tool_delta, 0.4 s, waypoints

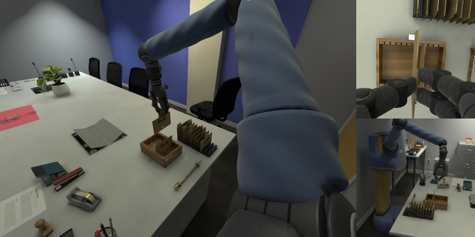R -105 427 776, 8 100 0, 75 -7 -65, 0, tips 0 -8 176, 15 10 178, -15 10 177. Base. Head -44 31. Camera 1489, 0 52 86, 100 0 0

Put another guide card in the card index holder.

R469461567501500500500t500528483i500479489m500479489 B500500500 E500500
